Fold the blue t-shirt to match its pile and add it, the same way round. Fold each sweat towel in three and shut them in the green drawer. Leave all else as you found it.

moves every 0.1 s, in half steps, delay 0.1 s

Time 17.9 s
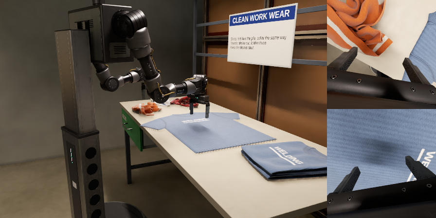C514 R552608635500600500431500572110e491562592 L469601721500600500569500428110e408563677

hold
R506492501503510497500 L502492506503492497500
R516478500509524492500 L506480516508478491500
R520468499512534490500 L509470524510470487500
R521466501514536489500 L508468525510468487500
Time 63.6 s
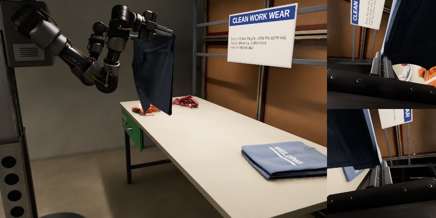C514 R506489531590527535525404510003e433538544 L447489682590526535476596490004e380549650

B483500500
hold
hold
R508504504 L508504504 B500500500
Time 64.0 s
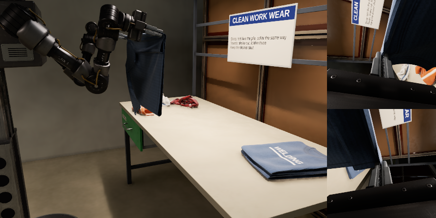C514 R498489528590527535525404510003e425538541 L439489679590526535476596490004e373549647

hold
hold
hold
hold
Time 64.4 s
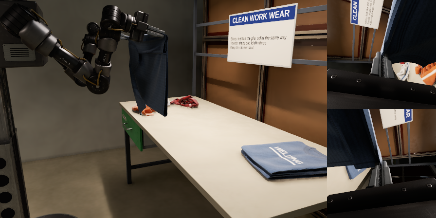C514 R499490529590527535525404510003e425538541 L440490680590527535475596490004e373549647

hold
hold
hold
hold
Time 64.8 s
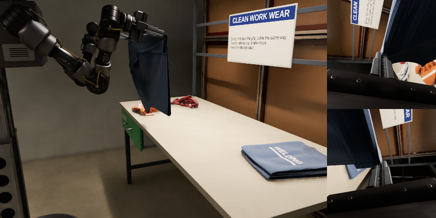C514 R499490529590527535525404510003e425538541 L440490680590527535475596490004e372549647

hold
hold
hold
hold
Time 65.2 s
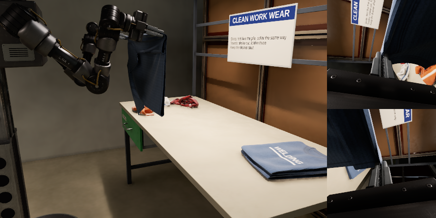C514 R499490529590527535525404510003e425538541 L440490679590527535475596490004e373549647

hold
hold
hold
hold
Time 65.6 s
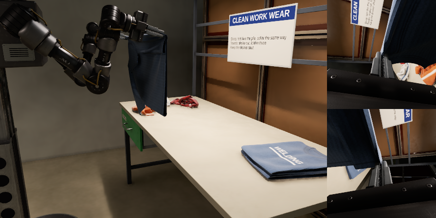C514 R499490529590527535525404510003e425538541 L440490680590527535475596490004e373549647

hold
hold
hold
hold
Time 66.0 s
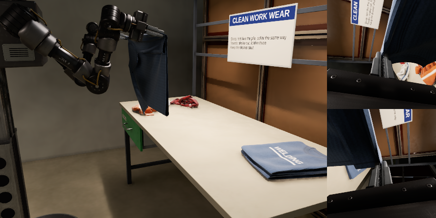C514 R499490529590527535525404510003e425538541 L440490680590527535475596490004e373549647

hold
hold
hold
hold
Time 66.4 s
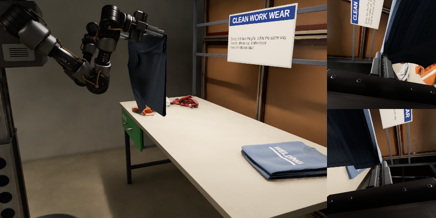C514 R499490529590527535525404510003e425538541 L440490680590527535475596490004e373549647

hold
hold
hold
hold
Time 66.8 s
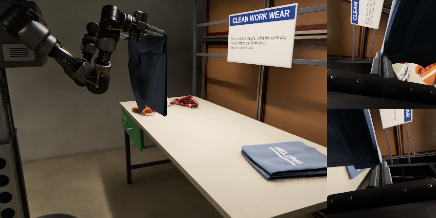C514 R499490529590527535525404510003e425538541 L440490680590527535475596490004e373549647

hold
hold
hold
hold
Re503504487
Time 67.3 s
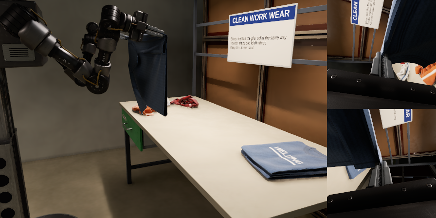C514 R499490529590527535525404510003e425538541 L440490680590527535475596490004e373549647

Re506510464
Re508512447
Re511510441
R500510497e506510454 L498508501
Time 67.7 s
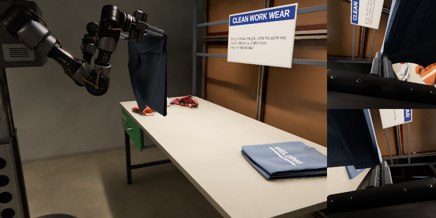C514 R499490529590527534525404510003e426540535 L440490680590527535475596490004e373549647

R505532496500500503500e493512485 L499532506500500503500
R506552498497500505500e482514515 L501552507498500507500
R506560501496500508500e475516529 L502562506498500507500
R504562502498500507500e474516532 L502562506497498505500
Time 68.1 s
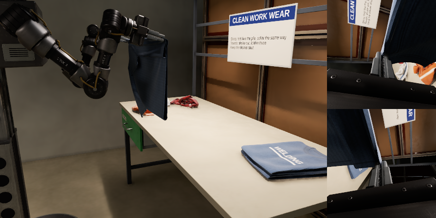C514 R500494528589528535526404510003e425543531 L440494680589528535474596490004e369552645

R504562499497500505500e474512534 L503562503498498504500
R504564499497502505500e474508537 L503562503499500506500
R504562499498502507500e477506529 L504564502498500507500
R503562500498502507500 L504562502497500505500
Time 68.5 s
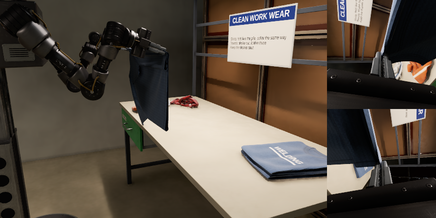C514 R501509529588534535531406512003e419545539 L441509681588534534469594488004e360558645

R506562501497500505500 L502562506498500507500
R505560503495500507500 L503562503498500507500
R506560501496502508500 L504562505498500507500
R503554500498502507500 L502554506e451506554
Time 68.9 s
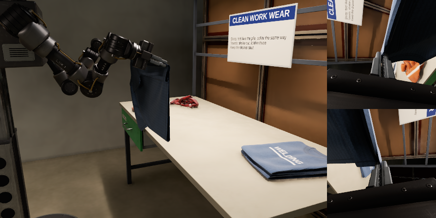C514 R502522529586538534535407514003e416543548 L442522681586539534464592486004e350562649

R501530502 L502530499498500501500e470500535
hold
hold
hold
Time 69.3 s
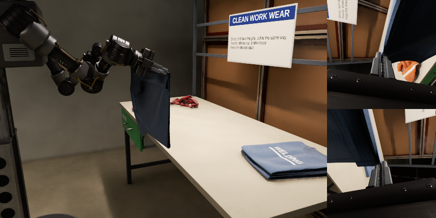C514 R502529530585541533538409515003e415540555 L443529682585541533462591485004e343563656

hold
hold
hold
hold
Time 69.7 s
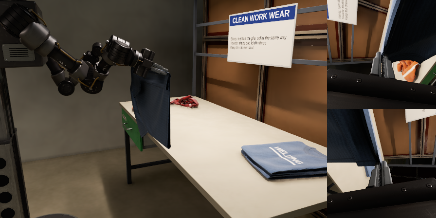C514 R502529529585541533538409515003e415540555 L443529681585541533462591485004e343563656

hold
hold
hold
hold
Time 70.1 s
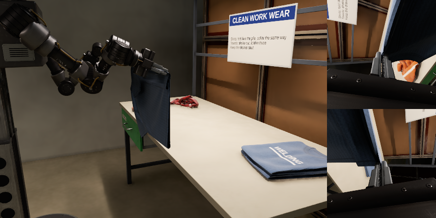C514 R502529529585541533538409515003e415540555 L443529681585541533462591485004e344563656

hold
hold
hold
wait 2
R500504497498500501500 L498504501501498502500
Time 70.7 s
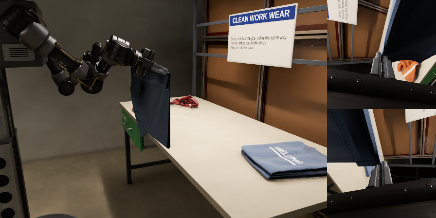C514 R502529529585541533538409515003e415540554 L443529681585541533462591485004e344563656

R500528497496500508500 L498528501499498508500
R500554497493500514500 L498554504496498517500
R500570497491500518500 L502570499493500519500
R503572495493500519500 L502568499493500519500
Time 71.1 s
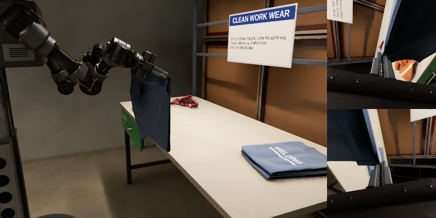C514 R502535529583546532543411517003e414542553 L443535681582546533457589484004e341562660

R502572493493502519500 L500570500493498519500
R500570497493502519500 L498570501493498519500
R500570503491500520500 L498570507494500521500
R500570503491500520500 L498570504493500519500
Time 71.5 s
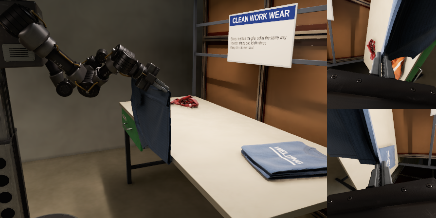C514 R503550528575559530555419521003e412544552 L443549681575559530446581479004e341564654

R502572499493500519500 L500570500493498519500
R500572497493502519500 L500570500494498521500
R502570499493502519500 L500568503494500521500
R500570500491500520500 L499570506493500519500
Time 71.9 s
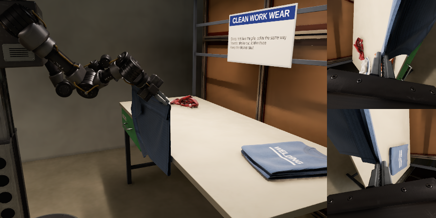C514 R503565529566570526565429526003e411545551 L444565681566570527435571474004e342565651

R501570502493500519500 L501570504493500519500
R502570499491500518500 L501568502493500519500
R503570500493500516500 L501568502494500518500
R504568499494502515500 L503570503496498517500e509496505
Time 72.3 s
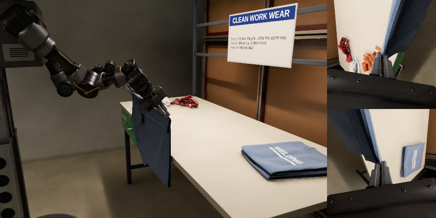C514 R503578529557579523574439529003e412545551 L444578681557579523427562471004e344564650

R506568501494502515500 L502570506496498514500e511494507
R504570502493500514500 L504570505494500515500e515492508
R506570501493500514500 L504568505496500514500
R506570501493500514500 L504568505494500515500
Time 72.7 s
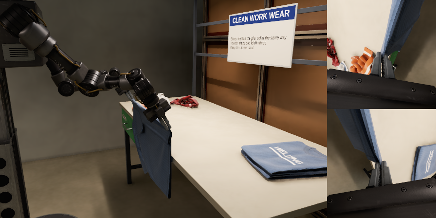C514 R504594530546587519581450532003e415543551 L445594682547586518420550469004e346563651

R506568501493500514500 L502568506494500515500
R502564499495500512500 L504562505496500514500
R502538499496502508500 L501540504499498508500
R500512497
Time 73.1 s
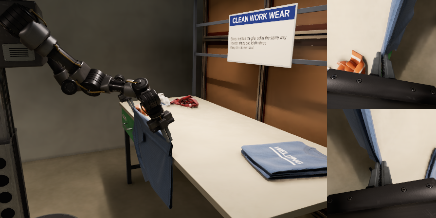C514 R505609530538591515585460534003e418542547 L446609682538591515415540467004e351561653

hold
L497498503
hold
L498498504501500502500
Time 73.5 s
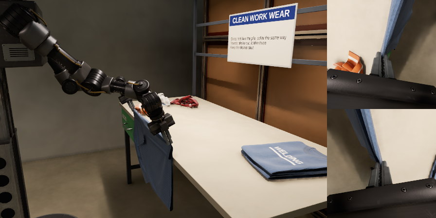C514 R505611530536592514586461533003e419541547 L446611682537592515415540466004e351561653

hold
B501500500
L498498504 B506500500
B514500500
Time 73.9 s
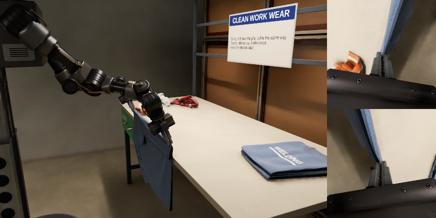C514 R506611530536592514586461533003e419541547 L446611682536592515414539467004e351561653

R503502500 B523500500
B531500500
B538500500
B545500500
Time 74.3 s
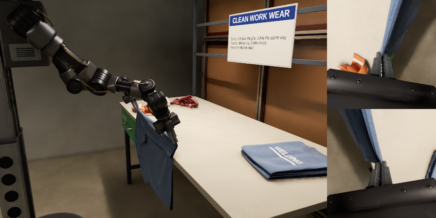C514 R514611533537592514586461533003e427542550 L454611685537592515414539467004e360561657

B551500500
B557500500
B561500500
B566500500
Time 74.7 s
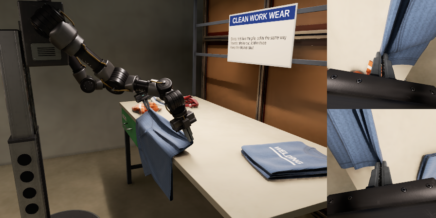C514 R533611541537592514586461533003e447541558 L474611692536592515414539467004e380561664

B569500500
B570500500
B571500500
B571500500
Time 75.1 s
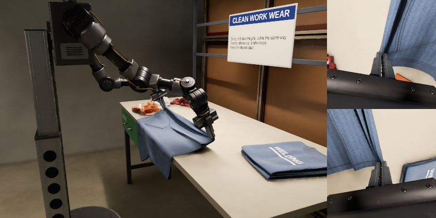C514 R561611551536592514586461533003e475541568 L502611703536592515414539467004e407561675

B570500500
B568500500
B565500500
B561500500
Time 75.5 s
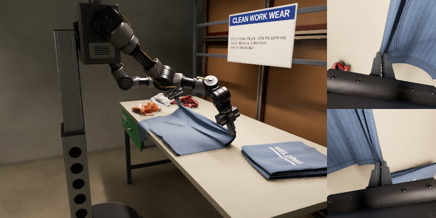C514 R589611562536592514586461533003e503541579 L530611714536592515414539467004e435561686

B555500500
B550500500
B543500500
B536500500
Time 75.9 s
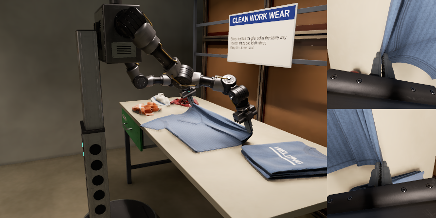C514 R610611570536592514586461533003e526541587 L550611722536592515414539467004e458561694

B529500500
B520500500
B512500500
hold
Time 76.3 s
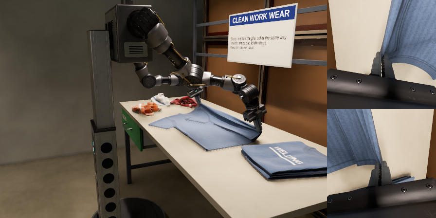C514 R624611576536592514586461533003e537541592 L565611728536592515414539467004e470560699

hold
hold
hold
hold
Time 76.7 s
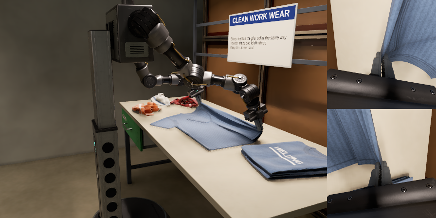C514 R625611576537592514586461533003e539541592 L565610728536592515414539467004e471561699

L501502502500500500500
R500500500 L500500500
hold
hold
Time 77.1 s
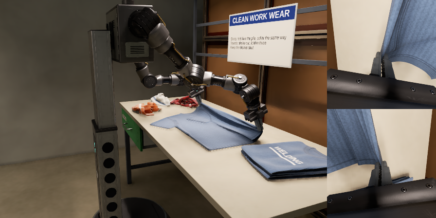C514 R625611576536592514586461533003e539541592 L566611728537592515414539467004e471561699

R504508502498500501500 L504510502500500503500
R511520507498500504500 L511520501497500505500
R514526507498500507500 L515526503497500505500
R512526505498500507500 L514524504497500505500
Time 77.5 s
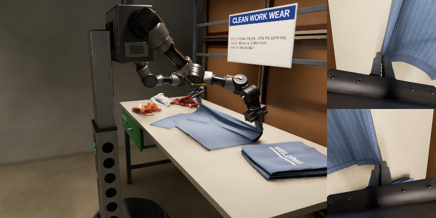C514 R626613577535593514586462534003e540541591 L566613728535593514414538466004e473560700

R511524504497500505500 L509526505498500507500
R511522504497500505500 L512522505498500507500
R511524504498500507500 L512524505498500507500
R515524506498500507500 L514524504498500507500
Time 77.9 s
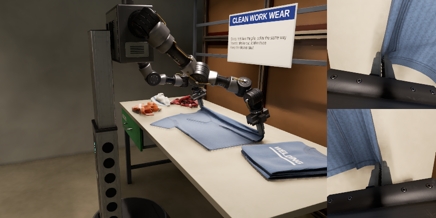C514 R628618578531594512588467534003e545538587 L569618729531594512412533466004e478556701

R517526504496500508500 L514526504496500508500
R521520506496500508500 L515524506496500511500
R522512508498500507500e552456431 L512518505496500511500
R511512504498500507500e532474445 L509514505496500511500
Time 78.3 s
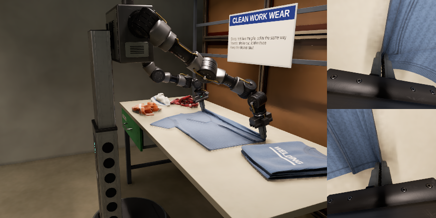C514 R632623579526596510590473535003e555531577 L572624730525596510410527465004e487550703

R496516498498500510500e511496463 L507514505498500510500
R493510498 L504508505498500507500
R493506498
hold
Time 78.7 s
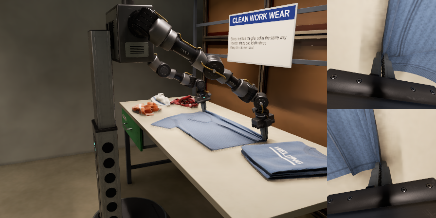C514 R633625579521597508591478535003e559528569 L574626730520598508409521465004e495543705

R498500501498498501500
hold
R499500498498500501500
hold
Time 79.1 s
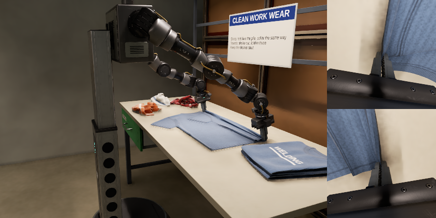C514 R633626580521598508591478536003e558528569 L574626731519598507409520465004e496542705

R500500500498500501527 L500502500501500502526
hold
hold
hold
